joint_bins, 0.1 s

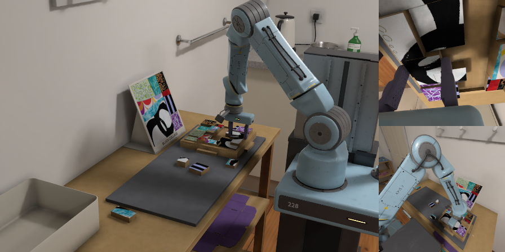R joints 99 41 -29 120 32 33 13, -165 -372 61, 0 0 -100, -1 -100 0, 49. Torso joints 546. Camera 1424 166 757, -85 -38 -37, -42 91 3

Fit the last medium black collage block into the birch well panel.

129 129 129 128 129 127 127 141 128
